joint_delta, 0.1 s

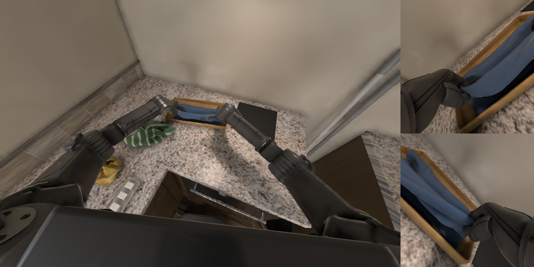R joints 47 13 -57 72 11 -62 51, 644 -45 972, 12 1 -99, 99 3 12, 0, tips 15 44 100, 20 52 107, 4 47 105, -10 41 102, -23 43 92. L joints 51 33 -62 72 33 -48 39, 664 203 972, 11 0 -99, -99 8 -11, 0, tips 11 -45 100, 20 -51 106, 2 -52 107, -11 -42 102, -23 -44 91. Torso joints 881. Base. Head 6 54. Camera 128 8 1541, 58 6 -81, 10 -100 0

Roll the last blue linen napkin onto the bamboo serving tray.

R507483500443500539492500t502520488i496476490m501490495r500500500l500501500 L506472497441504529481500t506479487i496523490m502514494r500500500l500500500 B500500500
